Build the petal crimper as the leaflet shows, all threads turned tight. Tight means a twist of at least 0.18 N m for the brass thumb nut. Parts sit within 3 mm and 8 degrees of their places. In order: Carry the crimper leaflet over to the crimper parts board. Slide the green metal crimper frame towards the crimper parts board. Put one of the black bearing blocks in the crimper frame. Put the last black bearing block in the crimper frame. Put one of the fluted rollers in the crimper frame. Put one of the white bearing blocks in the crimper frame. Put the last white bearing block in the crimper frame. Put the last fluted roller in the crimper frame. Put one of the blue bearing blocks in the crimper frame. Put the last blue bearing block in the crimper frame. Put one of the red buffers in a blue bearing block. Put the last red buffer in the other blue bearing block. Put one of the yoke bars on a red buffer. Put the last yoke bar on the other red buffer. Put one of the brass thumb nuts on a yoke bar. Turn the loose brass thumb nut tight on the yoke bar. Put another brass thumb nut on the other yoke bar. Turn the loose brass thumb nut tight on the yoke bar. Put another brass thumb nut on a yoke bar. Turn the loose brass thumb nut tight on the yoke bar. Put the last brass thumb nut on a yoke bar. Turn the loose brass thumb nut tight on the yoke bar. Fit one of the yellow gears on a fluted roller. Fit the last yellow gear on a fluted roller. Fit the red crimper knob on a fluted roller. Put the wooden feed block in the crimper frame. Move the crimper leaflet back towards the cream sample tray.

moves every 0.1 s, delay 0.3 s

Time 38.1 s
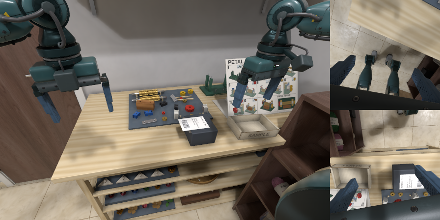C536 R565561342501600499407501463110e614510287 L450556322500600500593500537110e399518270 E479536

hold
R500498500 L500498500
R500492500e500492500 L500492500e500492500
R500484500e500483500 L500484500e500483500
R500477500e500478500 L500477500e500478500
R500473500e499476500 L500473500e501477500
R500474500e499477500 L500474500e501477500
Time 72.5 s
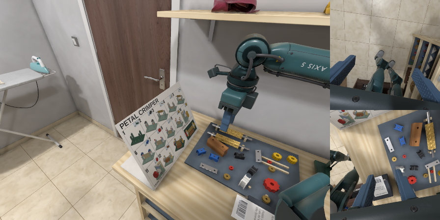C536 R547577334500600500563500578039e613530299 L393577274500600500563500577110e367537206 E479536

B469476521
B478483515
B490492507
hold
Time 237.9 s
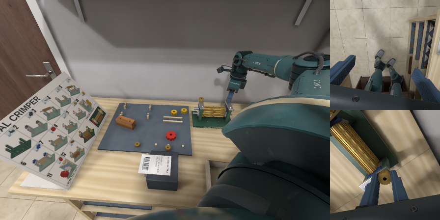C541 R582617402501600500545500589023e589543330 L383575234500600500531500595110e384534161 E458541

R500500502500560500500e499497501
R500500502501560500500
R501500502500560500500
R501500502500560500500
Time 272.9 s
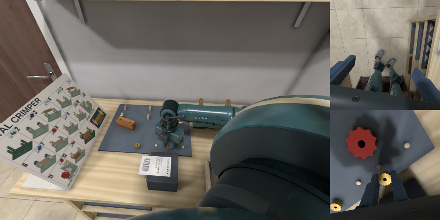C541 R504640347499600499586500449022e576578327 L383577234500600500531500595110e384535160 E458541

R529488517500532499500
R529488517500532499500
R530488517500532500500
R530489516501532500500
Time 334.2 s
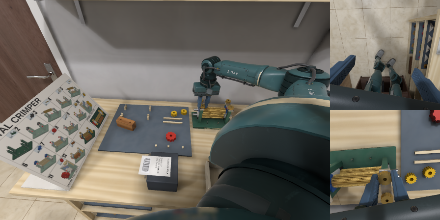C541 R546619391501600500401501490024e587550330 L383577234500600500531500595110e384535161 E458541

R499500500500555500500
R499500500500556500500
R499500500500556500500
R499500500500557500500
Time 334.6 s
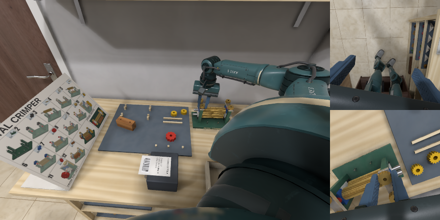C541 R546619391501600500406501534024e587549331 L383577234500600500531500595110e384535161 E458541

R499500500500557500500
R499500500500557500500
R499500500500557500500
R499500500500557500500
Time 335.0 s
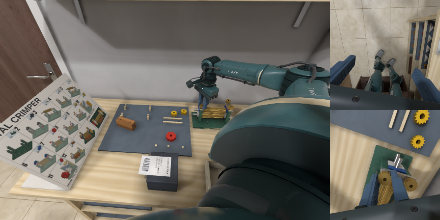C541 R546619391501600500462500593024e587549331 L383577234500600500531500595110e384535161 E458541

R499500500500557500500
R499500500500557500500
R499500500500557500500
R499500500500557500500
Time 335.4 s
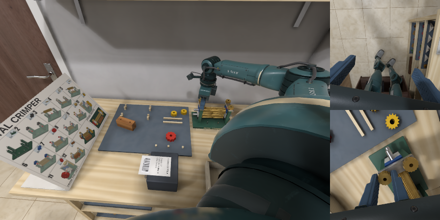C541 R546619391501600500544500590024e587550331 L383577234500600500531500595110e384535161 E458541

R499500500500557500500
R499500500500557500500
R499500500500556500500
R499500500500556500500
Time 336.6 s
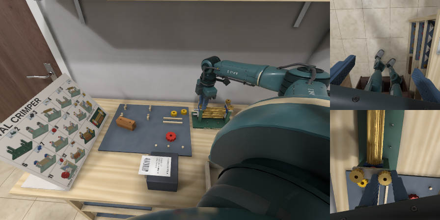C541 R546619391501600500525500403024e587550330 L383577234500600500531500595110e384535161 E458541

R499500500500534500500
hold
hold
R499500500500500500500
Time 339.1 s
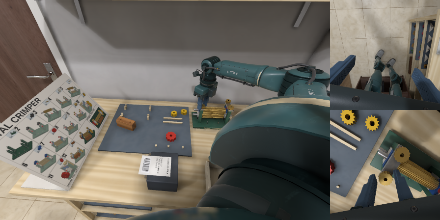C541 R546619391500600500567500574033e587551330 L383577234500600500531500595110e384535161 E458541

R500500500500441500500
R500500500500441500500
R500500500500440500500
R500500500500440500500
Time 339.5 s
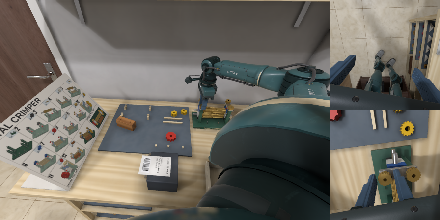C541 R546619391501600500485500599033e587551330 L383577234500600500531500595110e384535161 E458541

R500500500500440500500e499496502
R500500500500440500500
R500499500500445500467
R500500499500465500500
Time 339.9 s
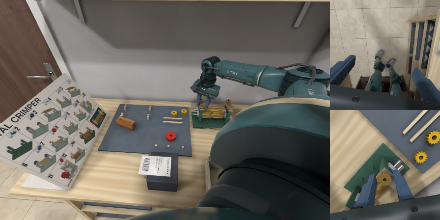C541 R546620391501600500414501551033e587551330 L383577234500600500531500595110e384535161 E458541

R500500500500487500500
hold
R499500500500504500500
R499500500500524500500
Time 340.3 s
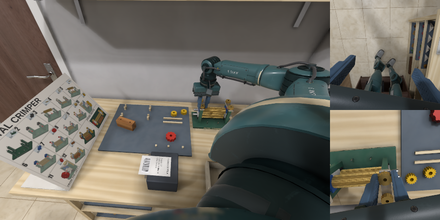C541 R546619391501600500401501489024e587549331 L383577234500600500531500595110e384535161 E458541

R499500500500545500500
R499500500500555500500
R499500500500557500500
R500500500500557500500
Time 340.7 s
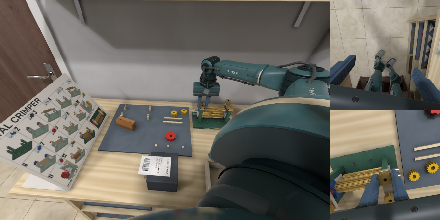C541 R546619391501600500400501503024e587549331 L383577234500600500531500595110e384535161 E458541

R500500500500557500500
R500500500500557500500
R500500500500557500500
R500500500500557500500
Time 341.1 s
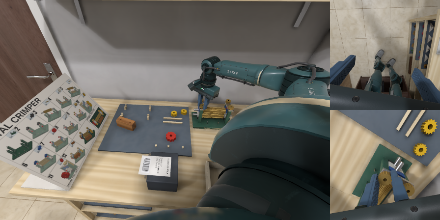C541 R546620391501600500443501582024e587550331 L383577234500600500531500595110e384535160 E458541

R500500500500557500500
R500500500500557500500
R500500499500557500500
R500500499500557500500
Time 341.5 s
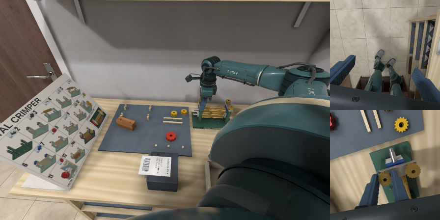C541 R546620391501600500523500597024e587550331 L383577234500600500531500595110e384535160 E458541

R500500499500557500500
R500500499500557500500
R500500499500557500500
R499500499499557500500
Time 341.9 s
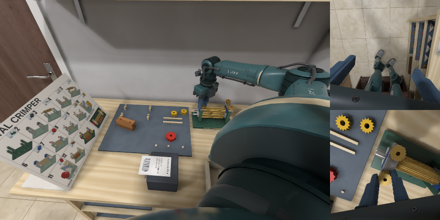C541 R546620391500600500583500556024e587550330 L383577234500600500531500595110e384535160 E458541

R499500499499557500500
R499500499500557500500
R499500499500557500500
R499500499500557500500
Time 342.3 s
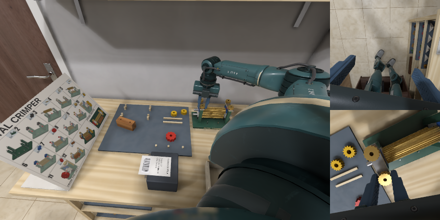C541 R546620391501600500594499465024e587550330 L383577234500600500531500595110e384535160 E458541

R499500499500557500500
R499500499500557500500
R499500499500557500500
R498500500500557501500
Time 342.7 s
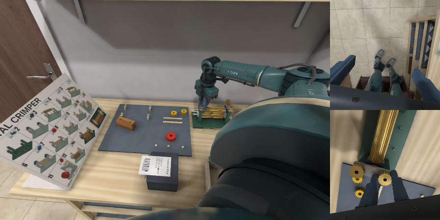C541 R546620391501600500545500411024e587550330 L383577234500600500531500595110e384535160 E458541

R498500500500553501500
R499500500500533500500
R499500500500512500500
hold
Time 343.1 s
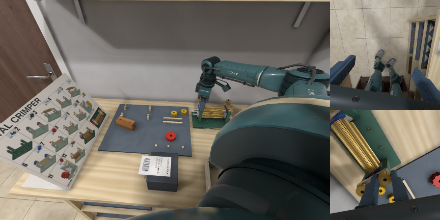C541 R546620391501600500454500411024e587551330 L383577234500600500531500595110e384535161 E458541

hold
R499500500500490501510
R499500500500478501500
R500500500500463500500
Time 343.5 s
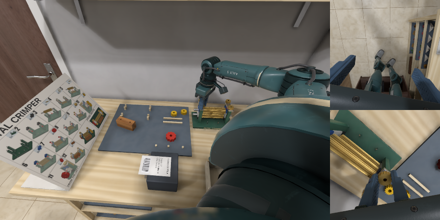C541 R546620391501600500437501422024e587551330 L383577234500600500531500595110e384535161 E458541

R500500500500451500500
R500500500500446500500
R500500500500445500500
R500500500500444500500
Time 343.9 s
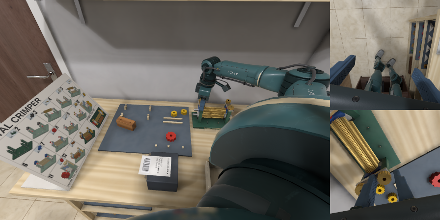C541 R546620391500600500473500404034e587551330 L383577234500600500531500595110e384535161 E458541

R500500500500445500500
R500500500500445500500
R500500500500444500500
R501500500500444500500
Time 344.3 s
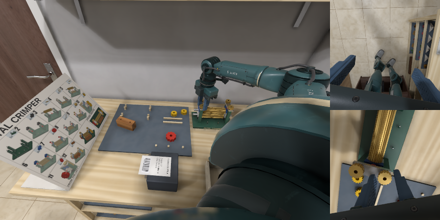C541 R546620391501600499543499410034e587551330 L383577234500600500531500595110e384535161 E458541

R501500500500445500500
R500500500500445500500
R500500500500445501500
R500500500500444501500
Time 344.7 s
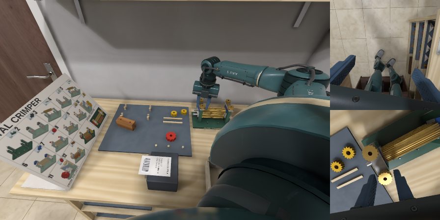C541 R546620391501600499598499481034e587551330 L383577234500600500531500595110e384535161 E458541

R500500500500444500500e499496502
R500500500500445500500
R500499501500445501500
R500500500500445500500
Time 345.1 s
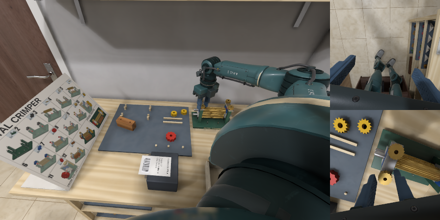C541 R546620391501600499581500559034e587551330 L383577234500600500531500595110e384535161 E458541

R500500500500444500500
R500501500500444500500
R500501500500444500500
R500500500500445500500
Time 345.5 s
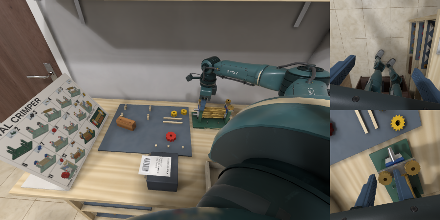C541 R546620391501600500512500599034e587550331 L383577234500600500531500595110e384535161 E458541

R500499500500449501466
R500500500500467500500
hold
R500500500500498500500
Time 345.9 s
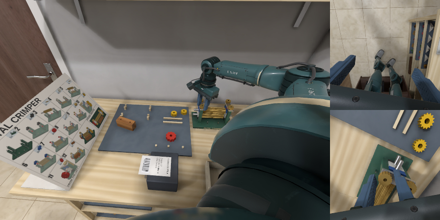C541 R546620391501600500436501577034e587550331 L383577234500600500531500595110e384535161 E458541

R500500500500504500500
R500500500500525500500
R500500500500547500500
R500500500500557500500
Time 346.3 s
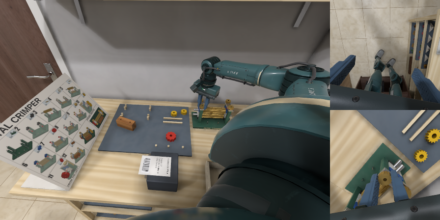C541 R546620391501600500422501563023e587550331 L383577234500600500531500595110e384535161 E458541

R500500499500559500500
R500500499500560500500
R500500499500559500500
R500500499500559500500
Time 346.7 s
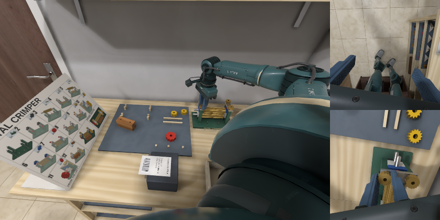C541 R546620391501600500479500598023e587550331 L383577234500600500531500595110e384535161 E458541

R500500499500560500500
R500500499500560500500
R500500499500559500500
R500500499500559500500
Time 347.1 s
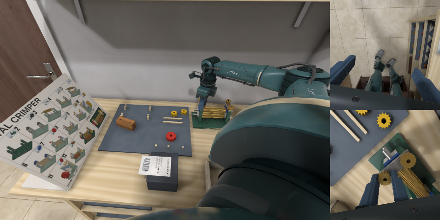C541 R546620391501600500562500579023e587550330 L383577234500600500531500595110e384535160 E458541

R499500499500560500500
R500500500500560500500
R500500500500559500500
R500500500500559500500
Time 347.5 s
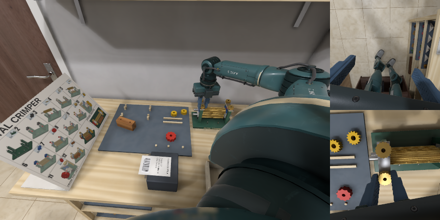C541 R546620391501600500599499513023e587550330 L383577234500600500531500595110e384535160 E458541

R500500499500559500500
R500500499500560500500
R500500500500556500500
R500500500499536500500
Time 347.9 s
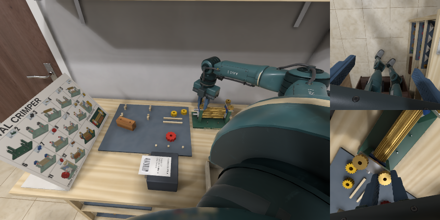C541 R546620391501600500565500424023e587550330 L383577234500600500531500595110e384535160 E458541

R501500500499515500500
hold
R500500499500502500500
hold
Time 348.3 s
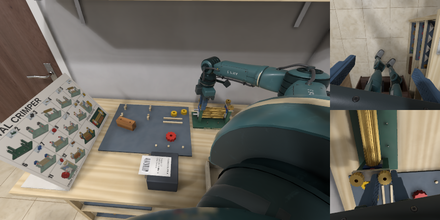C541 R546620391501600500510500401024e587551330 L383577234500600500531500595110e384535161 E458541

hold
R501500499500517500500
R501500499500533500500
R500500499500540500500
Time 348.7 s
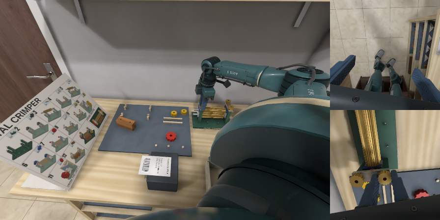C541 R546620391500600500507500400024e587551330 L383577234500600500531500595110e384535160 E458541

R499500499500538500500
R499500499500524500500
hold
hold
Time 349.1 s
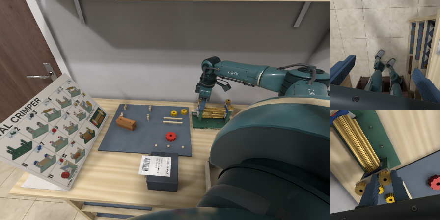C541 R546620391501600500462500407023e587551330 L383577234500600500531500595110e384535160 E458541

hold
R500500499499501500510
hold
hold
R500500500500501500500
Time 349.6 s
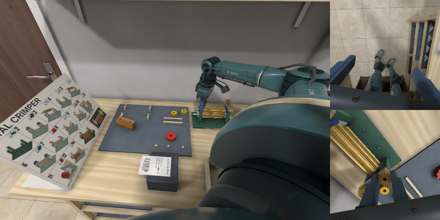C541 R546620391501600500451501413023e587551330 L383577234500600500531500595110e384535160 E458541

hold
hold
R499489501
R498479502500498499520
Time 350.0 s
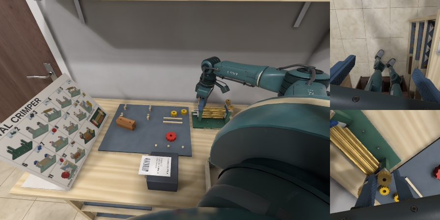C541 R546620391501600500450500413033e587551330 L383577234500600500531500595110e384535161 E458541

R495480504498492494500
R492489506495485487500e474515516
R490496509493480483500
R489498511493478481500
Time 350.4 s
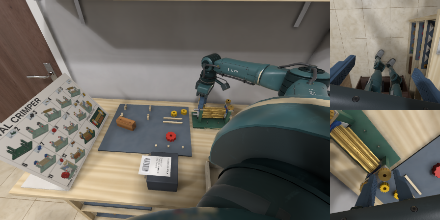C541 R545615392501600500451500413034e587550330 L383577234500600500531500595110e384535161 E458541

R489500512495478481500
R488502514497478481500
R488508515499478480500
R487513516501478480500
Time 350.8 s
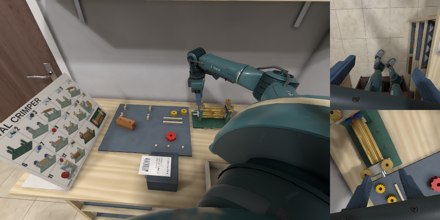C541 R542612395525597495476501403053e573557338 L383577234500600500531500595110e384535160 E458541

R487517516503478481500
R488520516505478481500
R488521516505479482500
R488523515505480483500e477508500
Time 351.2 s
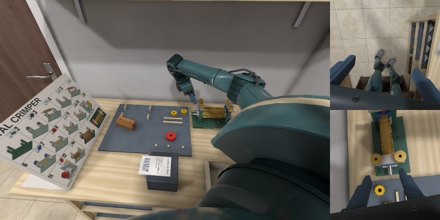C541 R537614401549587503505501400053e557561343 L383577234500600500531500595110e384535161 E458541

R488527514506482485500e478508499
R489531513507484488500e477510498
R493529508505490493500e481511497
R497522504
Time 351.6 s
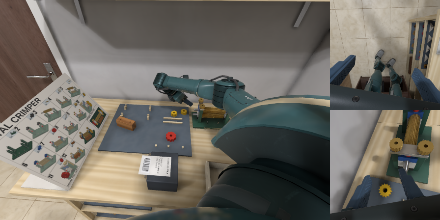C541 R531623408566570527537501407053e547565343 L383577234500600500531500595110e384535161 E458541

R499512501
hold
R500500499
hold
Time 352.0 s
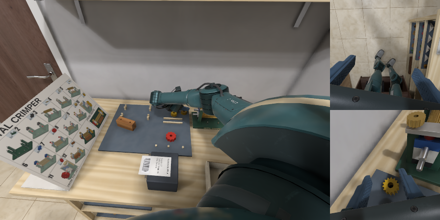C541 R528636412569557545554501416053e538570342 L383577234500600500531500595110e384535160 E458541

R500502499
R501508497499500499500
R501514494
R501517495
